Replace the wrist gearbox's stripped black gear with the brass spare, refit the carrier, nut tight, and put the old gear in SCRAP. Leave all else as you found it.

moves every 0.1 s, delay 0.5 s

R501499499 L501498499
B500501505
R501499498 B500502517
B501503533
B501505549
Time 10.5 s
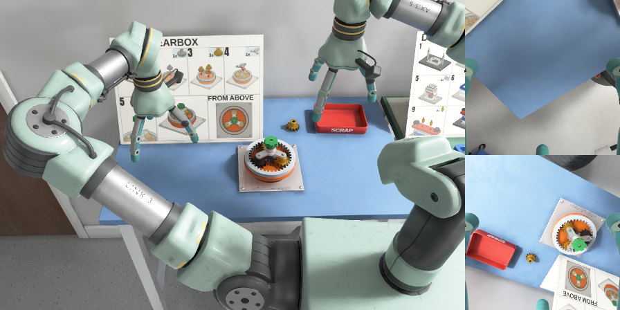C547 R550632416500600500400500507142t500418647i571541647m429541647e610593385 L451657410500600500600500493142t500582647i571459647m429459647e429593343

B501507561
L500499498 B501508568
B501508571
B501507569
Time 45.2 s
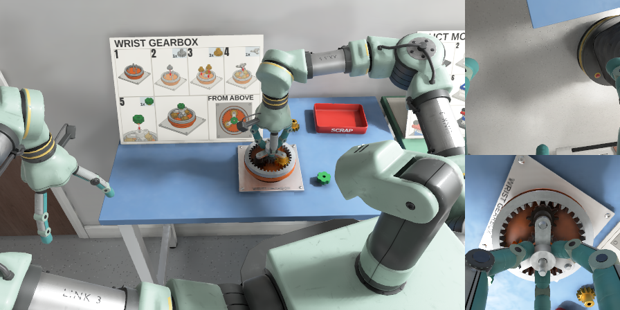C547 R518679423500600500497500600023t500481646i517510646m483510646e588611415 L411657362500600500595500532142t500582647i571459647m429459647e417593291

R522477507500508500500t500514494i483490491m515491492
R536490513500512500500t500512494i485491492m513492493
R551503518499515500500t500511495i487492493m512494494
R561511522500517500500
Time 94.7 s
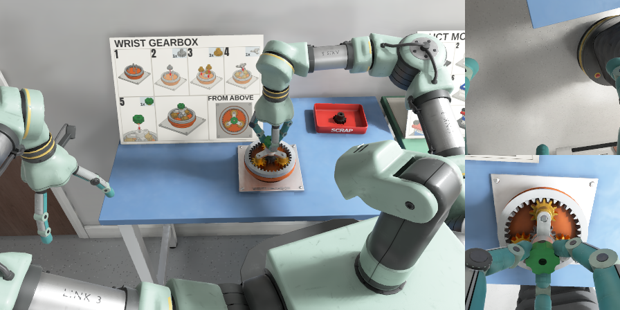C547 R518674423500600500580500440025t500479646i518510647m483510646e589612416 L411657362500600500595500532142t500582647i571459647m429459647e417593291

R502498498500572500500
R502498498500572500500
R502498498500572500500
R502498498500572500500
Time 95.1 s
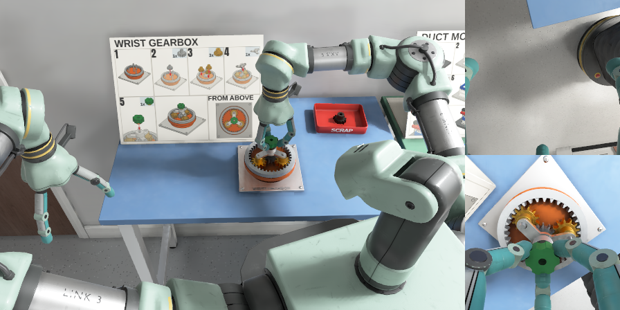C547 R518674423500600500514500401025t500479646i518510647m483510646e589614416 L411657362500600500595500532142t500582647i571459647m429459647e417593291

R502498498500573501500
R502498498500573501500
R502498498500573501500
R502498498500568500500t500514494i482489490m518490490e496514503
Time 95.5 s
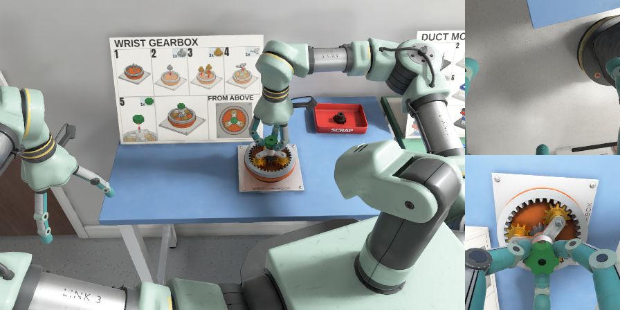C547 R518674423500600500441500419025t500479646i517510647m482510646e589616417 L411657362500600500595500532142t500582647i571459647m429459647e417593291

R501498498500549500500t500505498i494496497m507496497
R501498498499526500500t500499500i501500500m499500500
R501496498499504500500t500498500i502501500m498501500
R501495498499488500500t500497500i503501500m498501500
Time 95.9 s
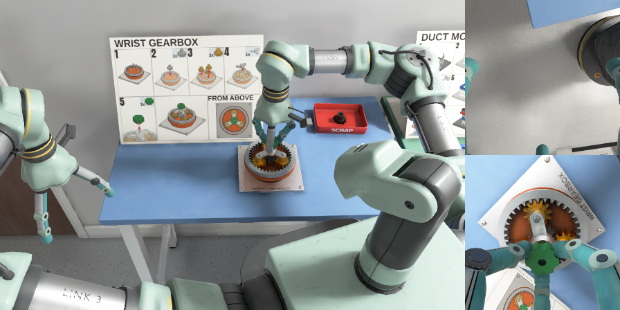C547 R518674423500600501401500484025t500479646i517511646m482510646e589619418 L411657362500600500595500532142t500582647i571459647m429459647e417593291

R501496499500468500500t500496500i503502500m498501500
R501497499500450500500t500494500i505503500m496502499
R501498500500437500500t500496500m496503499
R502499500500432501500i503501500m497502500
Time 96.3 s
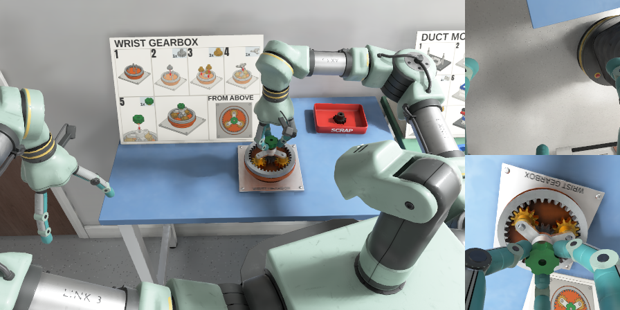C547 R518674423500600500403500524029t500478646i519512647m480511647e589622419 L411657362500600500595500532142t500582647i571459647m429459647e417593291

R502499500500430501500m499501500
R502499499500429501500i501500500
R501499499500429500500
R501498499500429500500
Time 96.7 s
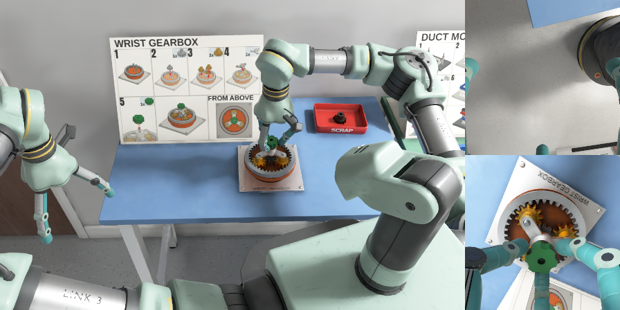C547 R518673423500600500402500482038t500472646i523514647m476513646e589619418 L411657362500600500595500532142t500582647i571459647m429459647e417593291

R501498499500429500500
R501499500500429501500
R502499499500428501500
R502499500500428501500
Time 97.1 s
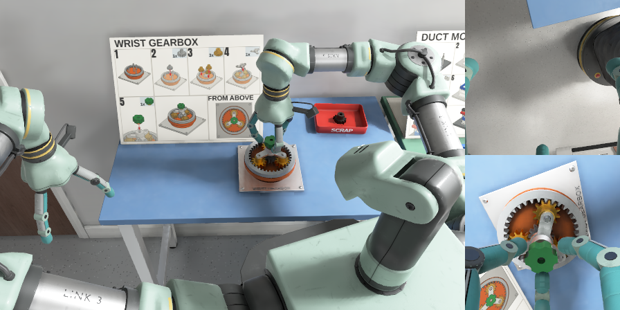C547 R518673423500600500441500419041t500472646i524514647m475514646e589616417 L411656362500600500595500532142t500582647i571459647m429459647e417593291

R502499499500428500500
R501498499500429500500
R501498499500429501500
R501498499500429501500
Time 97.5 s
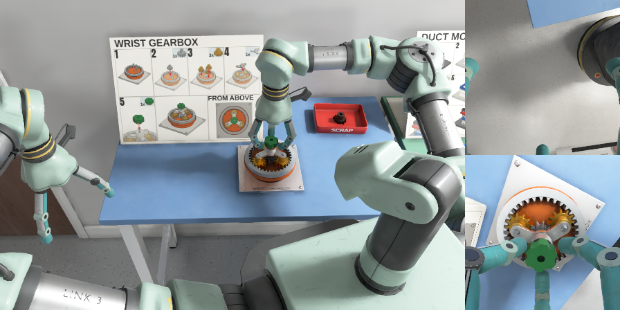C547 R518673423500600499514499401041t500472646i524514647m475514646e589613416 L411657362500600500595500532142t500582647i571459647m429459647e417593291

R502499500500429501500
R502499500500429501500
R501499499500429501500
R501499499500429501500
